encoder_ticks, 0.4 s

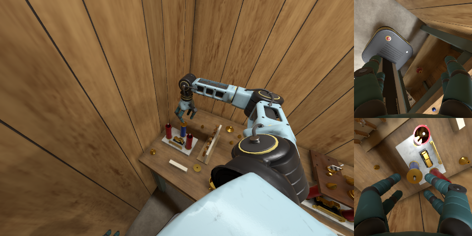R joints 48 75 -50 97 -100 90 123, 453 -425 967, 0 0 -100, 25 97 0, 42, tips 19 -29 131, 19 29 131, -19 29 131, -19 -29 131. L joints -42 12 0 132 -150 81 -40, 242 171 792, 11 -37 -92, 67 -65 34, 112, tips 19 66 131, 19 -66 131, -19 -66 131, -19 66 131. Torso joints 755. Base. Head -42 45. Camera 117 -56 1457, 52 -47 -71, -67 -74 0
2589,2897,1483,3152,906,3074,3449,42,19,-29,131,19,29,131,-19,29,131,-19,-29,131,1573,2181,2048,3554,340,2967,1593,112,19,66,131,19,-66,131,-19,-66,131,-19,66,131,755,0,0,2048,1571,2559

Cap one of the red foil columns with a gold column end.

2587,2903,1484,3161,908,3072,3453,42,19,-29,131,19,30,131,-19,30,131,-19,-29,131,1567,2181,2050,3557,341,2964,1590,112,19,66,131,19,-66,131,-19,-66,131,-19,66,131,755,-62,16,1988,1571,2559
